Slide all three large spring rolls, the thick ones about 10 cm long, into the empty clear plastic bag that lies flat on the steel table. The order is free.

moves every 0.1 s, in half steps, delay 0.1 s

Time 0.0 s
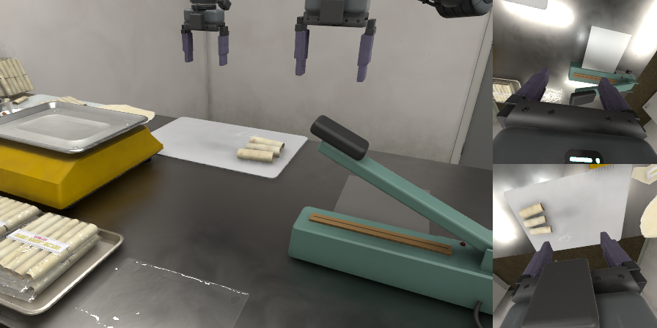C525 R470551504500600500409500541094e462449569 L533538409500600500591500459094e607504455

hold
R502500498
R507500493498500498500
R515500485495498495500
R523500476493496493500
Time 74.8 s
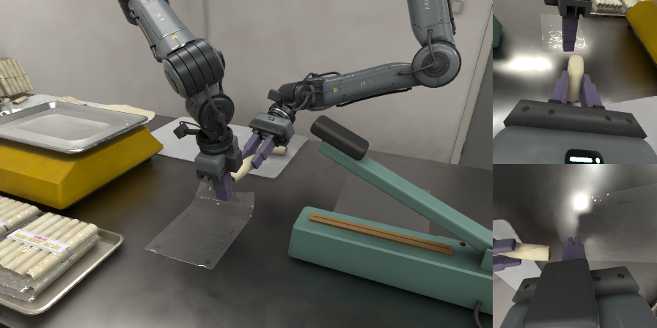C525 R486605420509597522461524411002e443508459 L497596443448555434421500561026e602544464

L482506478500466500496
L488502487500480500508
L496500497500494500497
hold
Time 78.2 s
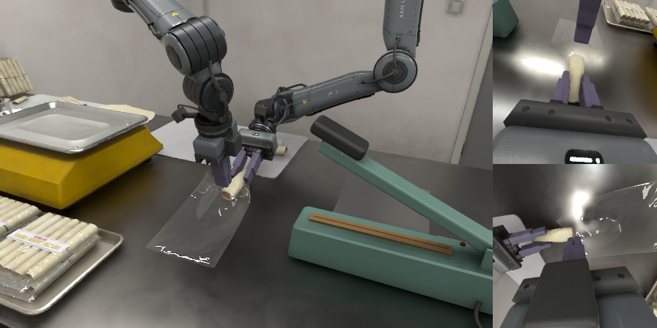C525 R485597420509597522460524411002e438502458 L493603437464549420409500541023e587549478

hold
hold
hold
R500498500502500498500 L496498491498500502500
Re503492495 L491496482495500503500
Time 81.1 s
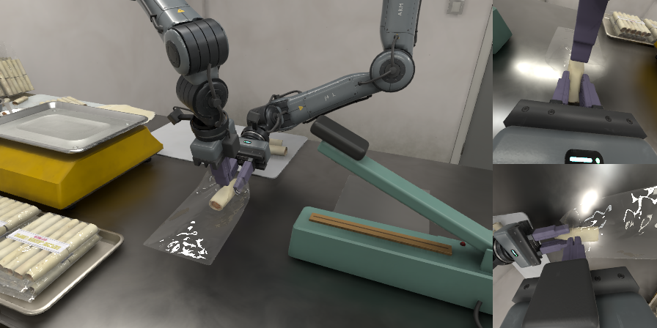C525 R486595420514594531462534414002e442496454 L488603425463544418409500541023e583548473

hold
hold
R500500502504500499500 L500494500505500497500
R500500500507500497500 L498490498511500496500
R500500498507500497500e518492493 L497490493511500496500
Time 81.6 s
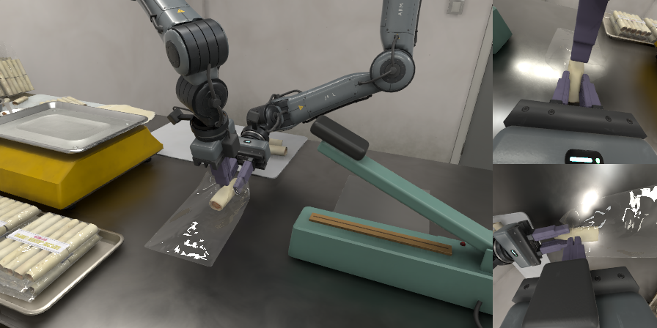C525 R486595420514594532462535414002e443496453 L488602425464546419409500541023e583548472

R500498500507500497500e516488491 L498492491507500497500
R500498500507500497500e518492493 L496496491
R500500500507500497500e517494495 L496500489
R500500500507500497500e519494496 L495500487498500500500
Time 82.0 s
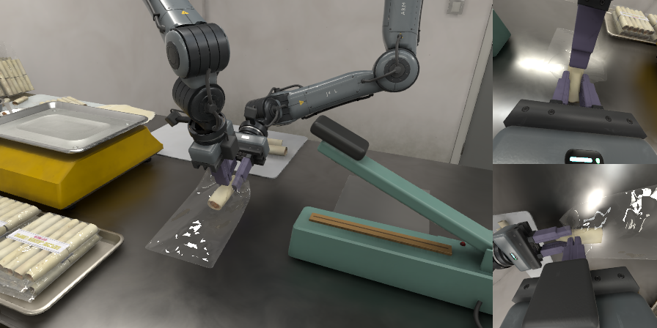C525 R486595420516592537463540416002e447495452 L487601423465551422409500541023e584548471

R500500500506500499500e519496498 L495500485
Re513498498 L496500491
L498500498
R498500502
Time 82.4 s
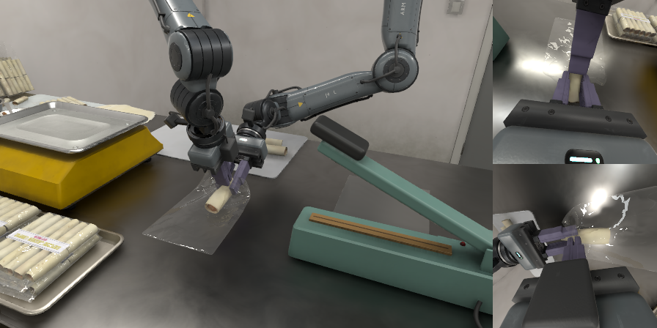C525 R486595420517590540463543418002e450494450 L486601420465550421409500541023e583548469

hold
hold
hold
hold
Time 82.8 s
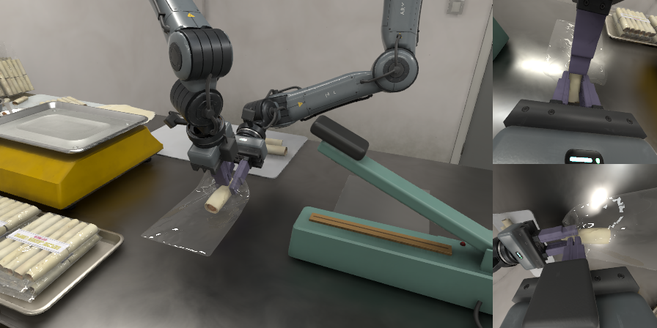C525 R486595420517590540463544418002e450494450 L486601420465550421409500541023e583548469

hold
hold
hold
hold
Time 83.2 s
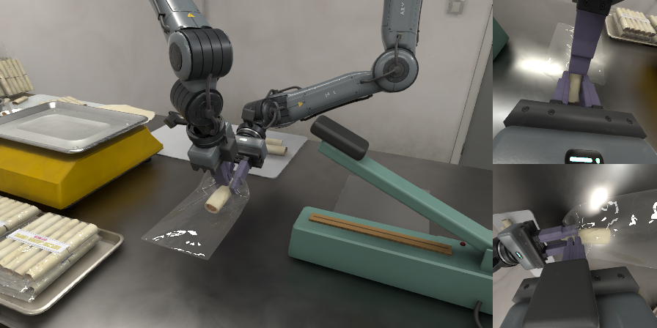C525 R486595420517590540463544418002e450494450 L486601421465550421409500541023e583548469

hold
hold
hold
L501504504498500502500
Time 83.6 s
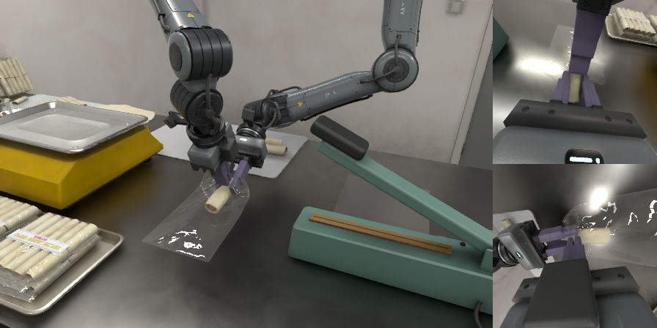C525 R486595420517590540463544418002e450494450 L486601421465550421409500541023e583548469

L503510507495500503500
L504512509493500503500
L504512509493500503500
L502512511495500503500
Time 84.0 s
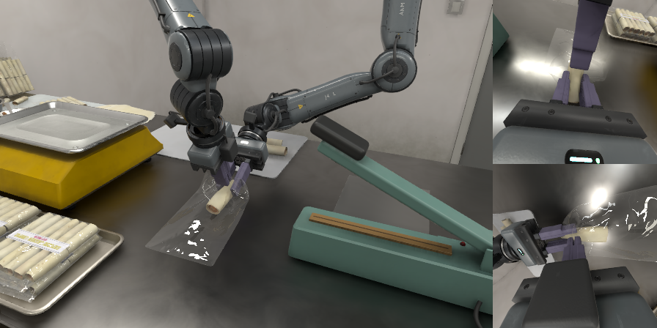C525 R486595420517590540463544418002e450494450 L487603422464547420409500541023e583548471

L504510509495500503500
L503506505496500501500
hold
hold
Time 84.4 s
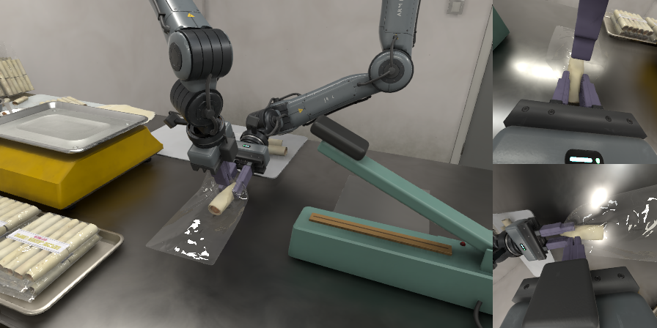C525 R486595420517590540463544418002e450494450 L487605424463544418409500541023e582549473

hold
L500500500500500500518
hold
hold
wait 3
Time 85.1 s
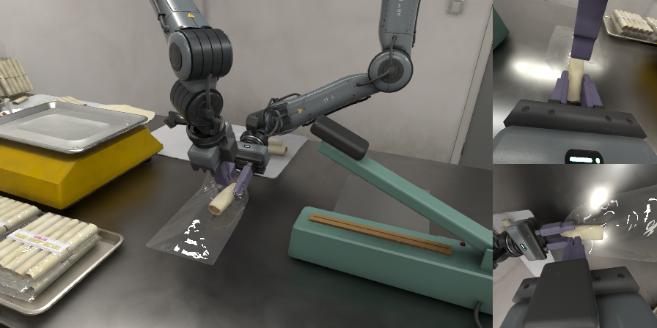C525 R486595420517590540463544418002e450494450 L487605424463544418409500541033e582549473

hold
hold
hold
L509490518502500500504
L517480536502500498500
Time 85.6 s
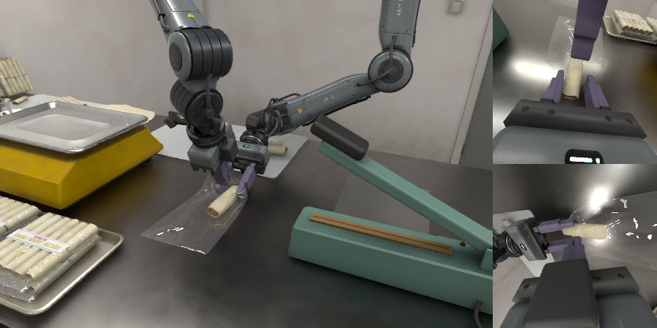C525 R486595420517590540463544418002e450494450 L487605424463544418409500541041e582549473

L522478543502504498500
L520478543502508498500
L520480541502514498500
L520480543502520498500e553488482
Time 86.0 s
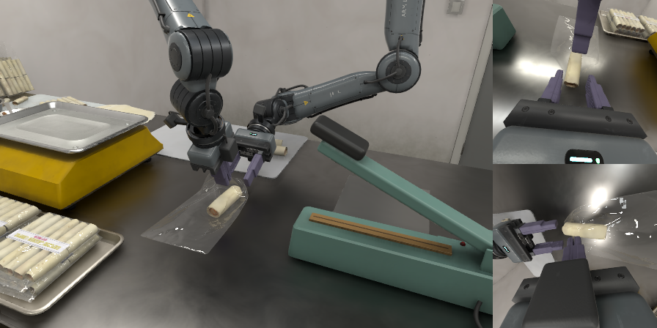C525 R486595420517590540463544418002e450494450 L492600432461546420410500544045e588549474

L524480542503526496500
L524482542503530496500
L524482544503534496500
L524482544505536497500
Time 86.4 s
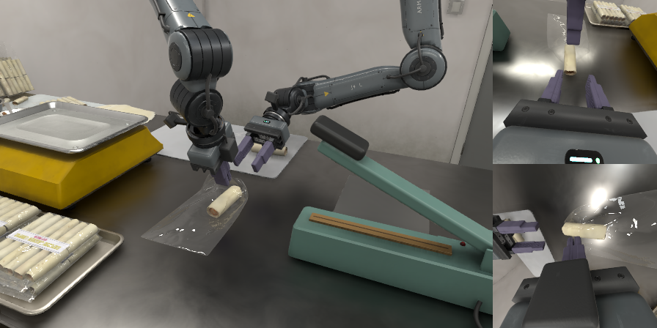C525 R486595420517590540463543418002e451494451 L497596442448549430420501560045e602545469

L524484544505536497500
L524486544502536498500
L521490545502536498500
L520494543502536498500
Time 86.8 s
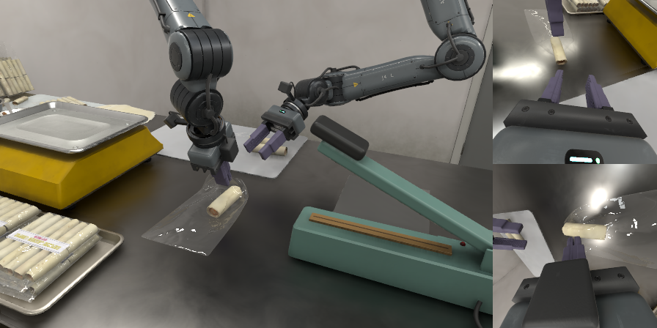C525 R486595420517590540463543418002e451494451 L502592452432552448440501580045e617537461

L516500542502536498500
L516504544500536498500
L516506544500536500500e523466466
L516506542502536500500
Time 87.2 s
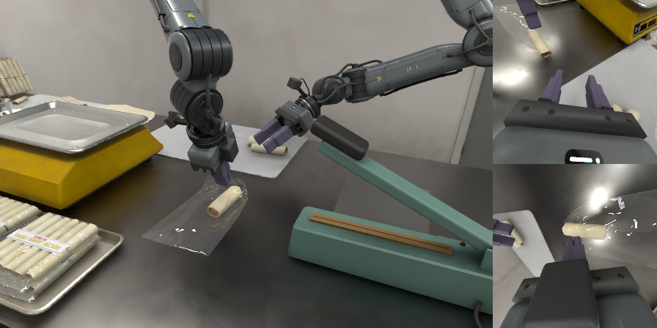C525 R486595420517590540463543418002e451494451 L506592462422554469464501593045e626529454

L514506542500536500500
L516508542500536500500
L518508542500536498500
L516506542500536498500
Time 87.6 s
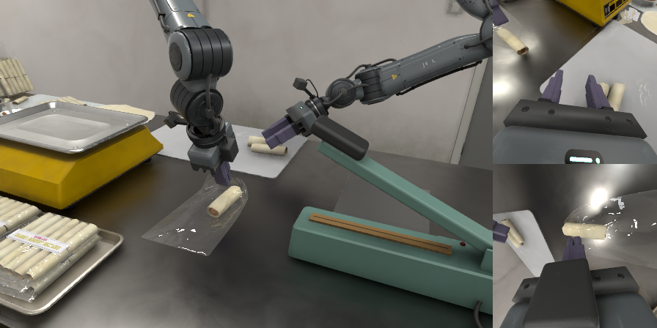C525 R486595420517590540463544418002e450494450 L510593472416554491490501600045e630522448

L516506542502536500500
L518508542502536500500
L520508543500536498500
L519506538500532500500
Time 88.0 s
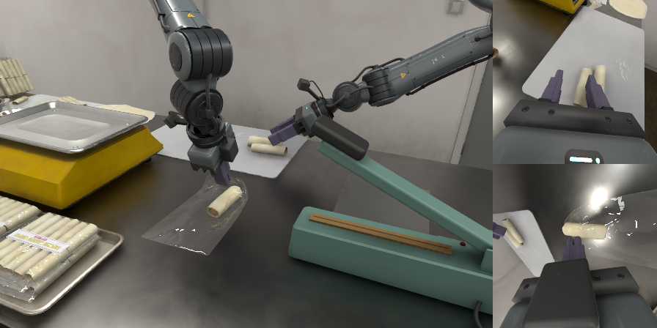C525 R486595420517590540463543418002e450494450 L514595481417554515518500598045e631517443

L511504525500520500500
hold
hold
hold
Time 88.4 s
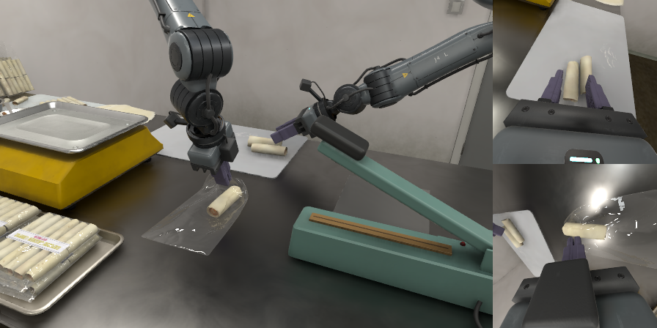C525 R486595420517590540463544418002e450494450 L517596487421555527533500594045e630516441

L501512496500500500495
L501526496500498500500
L498528498
L496524499500498500500
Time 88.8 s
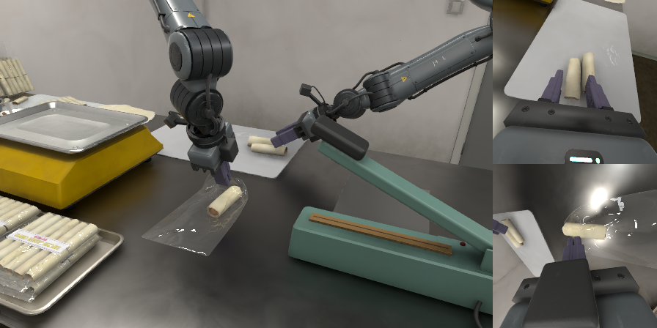C525 R486595420517590540463543418002e450494450 L517599486421554527532500595045e629517441

L494522499
L494520501
L491518504
L491518504
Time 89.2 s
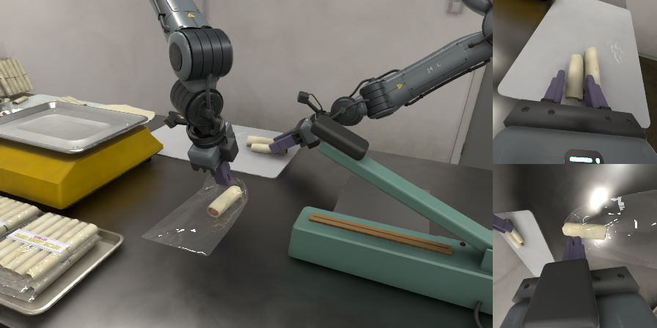C525 R486595420517590540463543418002e450494450 L516603486420554527532500595040e626519442

Le486506497
hold
hold
hold
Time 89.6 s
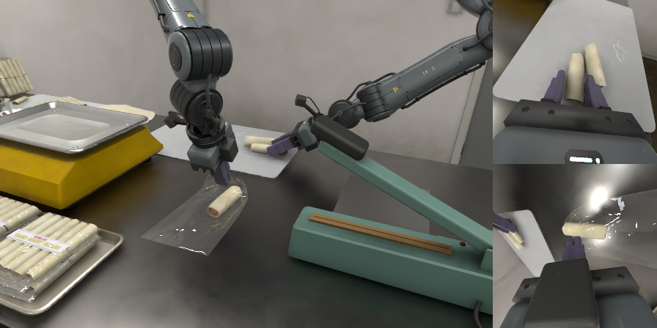C525 R486595420517590540463543418002e451494451 L515605486420554526532500595040e624521442

hold
L500500500500500500497
L500500500500500500496
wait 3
L500500500500500500497
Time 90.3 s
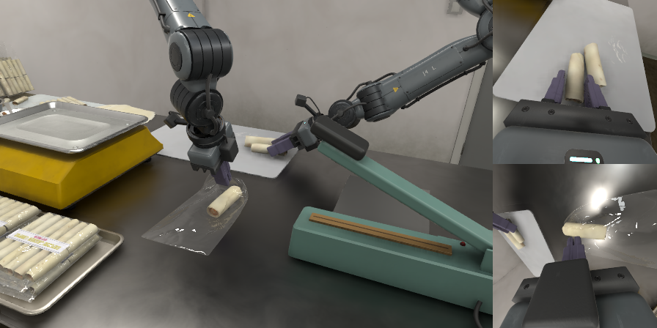C525 R486595420517590540463544418002e451494450 L515605486420555526532500595036e624521442

hold
L500500500500500500497
hold
L500500500500500500497
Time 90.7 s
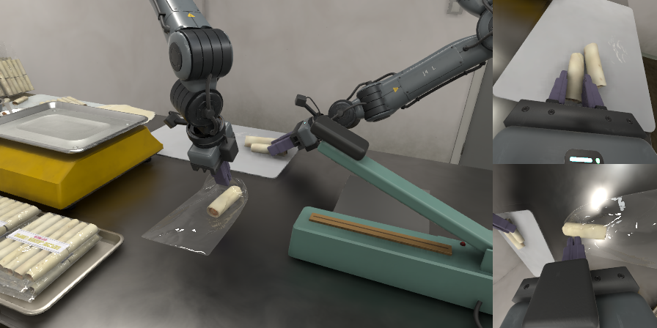C525 R486595420517590540463544418002e451494451 L515605487420555526532500595030e624521442

hold
L500500500500500500497
hold
hold
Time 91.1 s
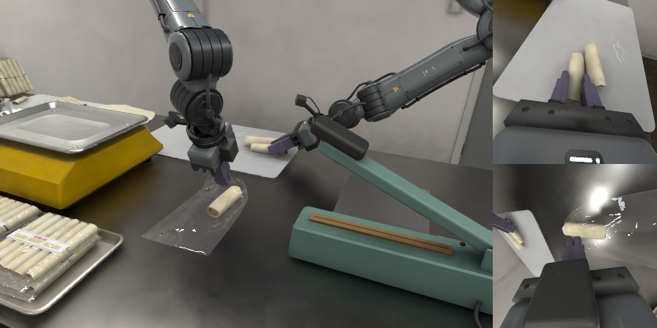C525 R486595420517590540463544418002e451494451 L515605487420554526532500595026e624521442

L500502500500500500497
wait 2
R500494500498500500500 L500484500
R502490498 L498466498
R502488498498500502500e486480499 L497458493500496500500
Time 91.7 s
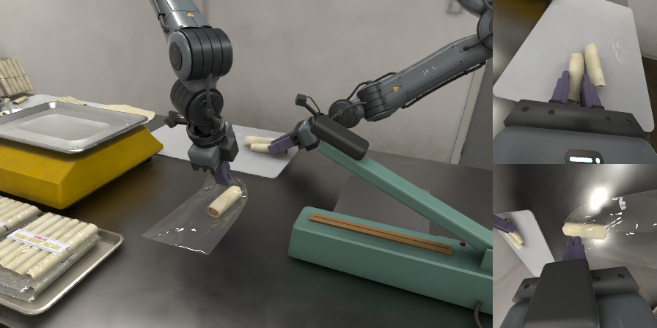C525 R486595420517590539463543418002e449494451 L515604487420555526532500595024e625520441

R504488499498500502500e486478499 L496458489500490500500
R502488498496500501500e487484495 L493464482500486502500
R500488498e485482501 L490472478500480502500
R500488498498500502500e490484500 L488482469500474502500
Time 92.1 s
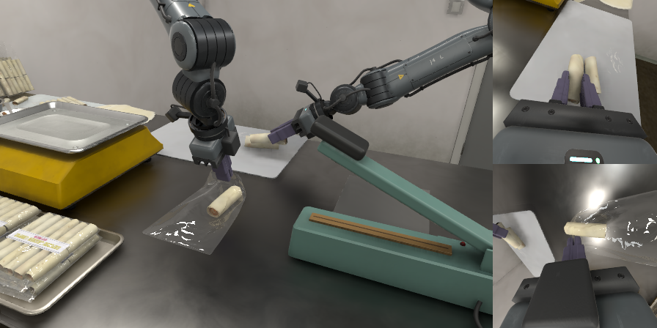C525 R486592420516591537463541416002e446490450 L514595484419554521525500597024e628517441

R502490500498500502500e492488498 L487490463500470502500
R504488501498500502500e490486500 L488496459500466502500
R502488498498500502500 L488498459499464504500
R500494500498500500500 L488498459499464504500
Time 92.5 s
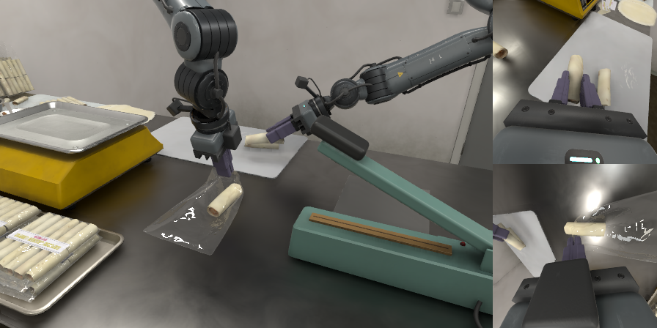C525 R487590420515592535462538416002e444487450 L511593476416554502503501600024e630519446

R500498500 L488498457500466502500
L488498457500466502500
L488498459500464502500
L490500459500464502500
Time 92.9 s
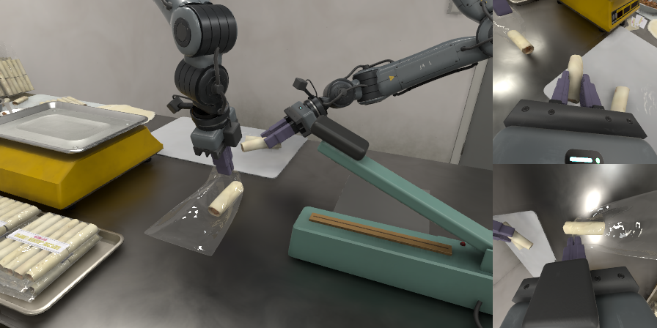C525 R487589420515593534462537415002e443486450 L508592466417552479476500597024e629525452

L490500459500464502500
L490498459498464502500
L490500461498466502500
L489502463498466502500e457536532
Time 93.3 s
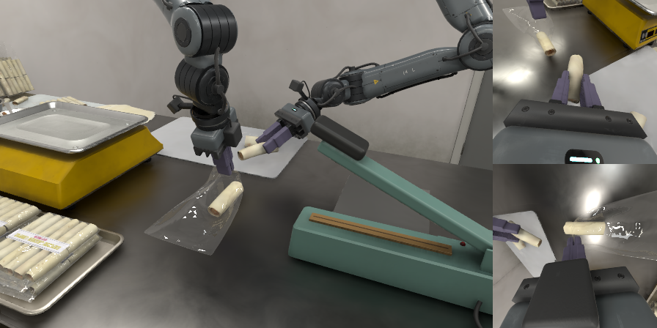C525 R487589420515593534462537415002e443486450 L506592457425551457450500587024e624533459

L487502465497464504500e448538534
L484504468497464504500
L484508470495464503500
L483508472495464503500
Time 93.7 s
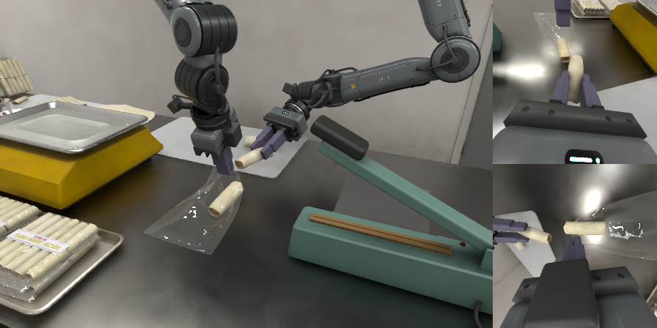C525 R487589420515593534462537415002e443486450 L503593449438548438429500571024e613541467

L483508474495466503500
L483508474495466503500e432526555
L485506474498468502500e434522562
L491504486498480500500e459512543
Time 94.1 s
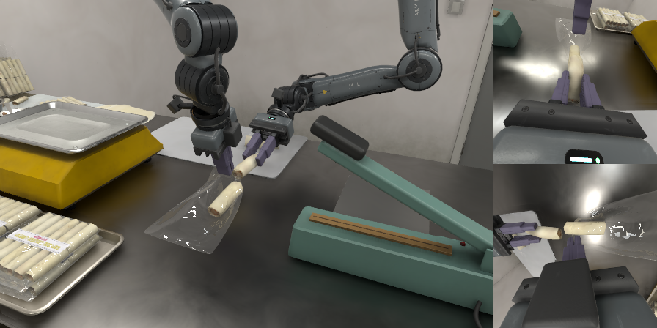C525 R487589420515593534462537415002e443486450 L500595443456545422413500549024e599548478

hold
hold
hold
hold
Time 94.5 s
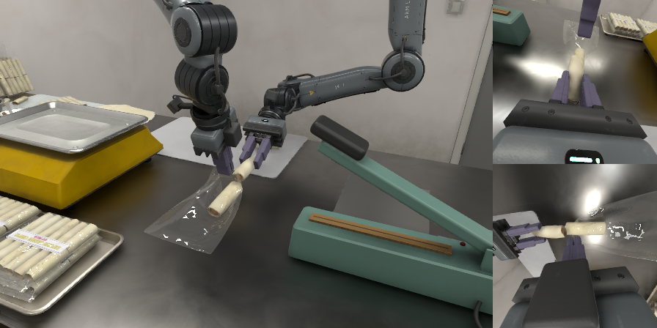C525 R487589420515593534462537415002e443486450 L499595441463544418409501541024e593550483

hold
hold
R500502500502500498500 L494500491498500502500
R500504500507500497500 L485498483e491502506
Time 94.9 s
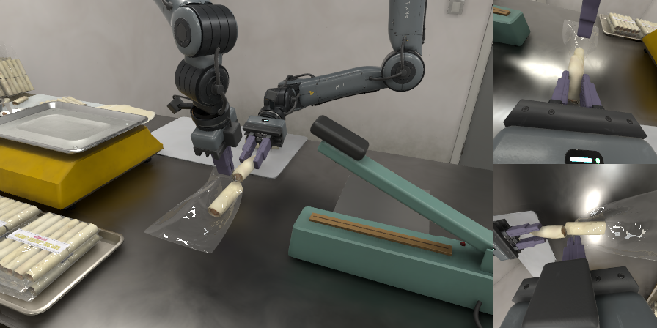C525 R487589420515593534462538415002e443486450 L498595441463544418409500541024e594550483

R500504500507500497500 L482498478498500502500e490502510
R500504500505500497500 L486498479498500502500e491502506
R498504502504500499500 L486500479498500502500
R498504500506500499500 L486500477498500502500
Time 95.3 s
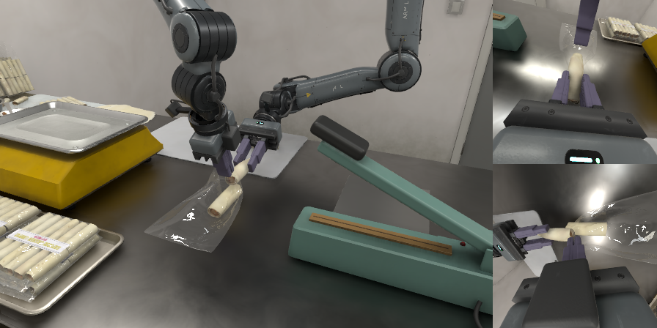C525 R487590420517591538463542417002e446487449 L495595436463542417409500541024e591550484

L485500472498500502500
R502500500504500499500 L487500473498500502500
R498500500504500499500 L487500475
R500500500503500496500 L487500473e489496475
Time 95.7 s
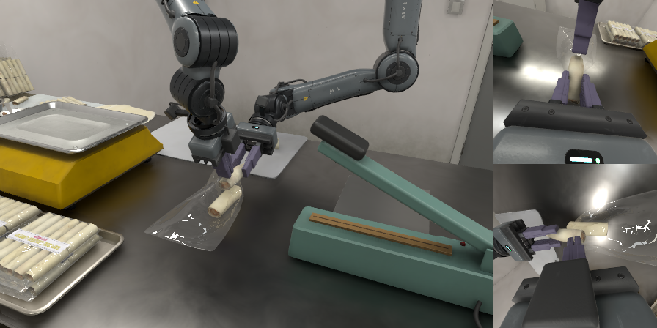C525 R487590420518589542463545419002e450488449 L492595430462540416409500541024e589550482

R500500500502500498500e505492497 L488500471e488496471
R500498500502500498500e507490493 L488500471
R502498500502500498500 L489500475498500500500
R500500500502500498500 L491502476
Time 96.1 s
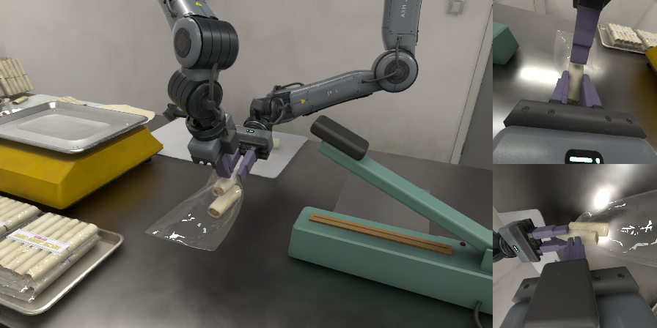C525 R487590420519588543464547419002e451487448 L489595424462540416409500541024e586549477

L493500484
R500500500502500500500
hold
hold
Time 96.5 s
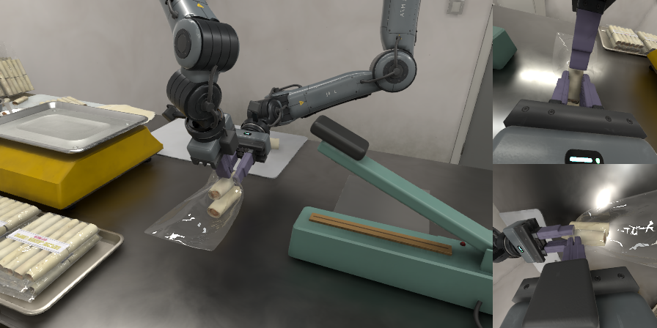C525 R487590420519587544464548420002e453488448 L488595421463539416409500541024e585549476

hold
R500498500 L501500494
R502496498502500498500 L502500488
R502496498505500497500 L501500484500498502500
R502498498 L498500481498498502500
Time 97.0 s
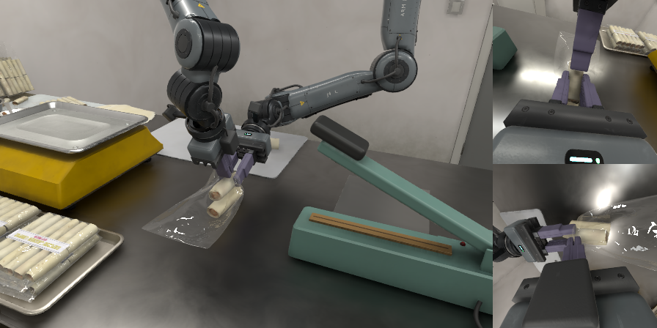C525 R487590420520587545464549420002e454488448 L488596420463539416409500541024e585549475

R502498500504500499500 L492500480498498502500
R502496500504500499500 L490500480498496502500
R504494501504500499500 L493502476498494500500
R504496501504500499500e513496498 L493502476500494500500
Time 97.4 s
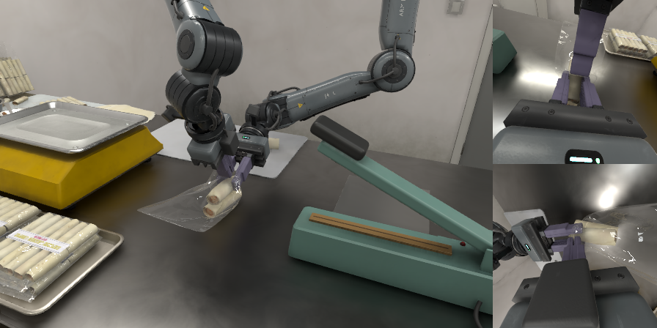C525 R487589419521586547465552422002e457488448 L487596416464538415408500539024e582549475

R504496503505500497500e509496498 L495502476500494500500
R503496505505500497500e511498498 L495504476500494500500
R502496502504500499500e515500499 L495504476500494500500
R504496503507498497500e518500500 L495504476500494500500
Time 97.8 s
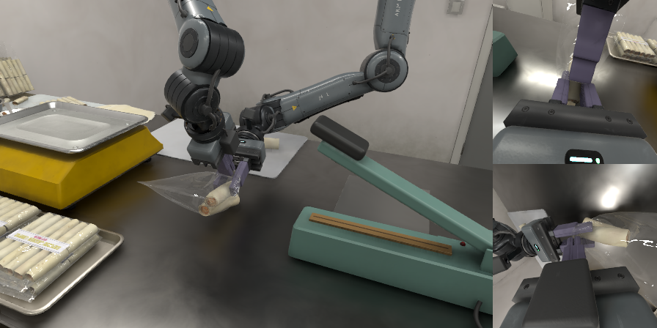C525 R487589419522584549465554423002e460487447 L486597412468537413406500534024e578548474

R507498506505498497500 L498504481
hold
hold
L499500496
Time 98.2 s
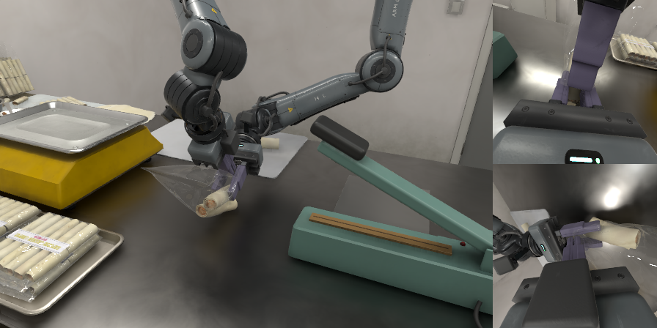C525 R488588419522583550466555424002e461487447 L485597409471537412405500532024e576549474

hold
hold
R497502495498500502500
R493504486493500505500
R492504480489500506500
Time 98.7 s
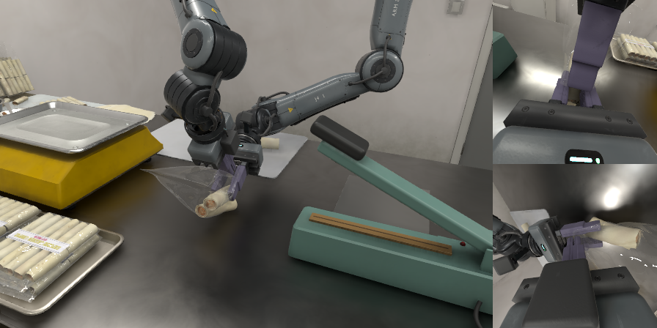C525 R488588418522584550466555423002e461487447 L485597409471537412405500532024e576549474

R492504478489500504500
R492504478489500504500
R494504478489500504500
R494504480491500504500
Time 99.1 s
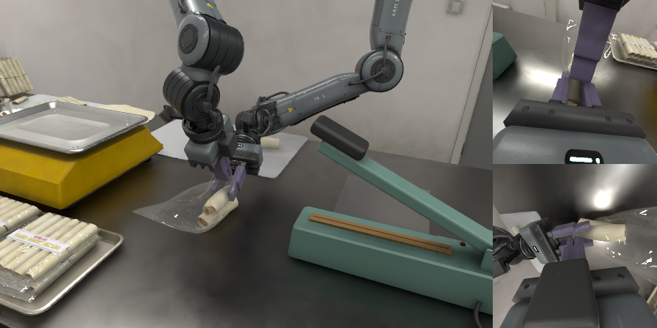C525 R486589414519588543464547419002e459486447 L485597409471537412405500532024e576549474

R493506482491500504500
R493508482491500504500
R493506484491500504500
R497506485491500504500
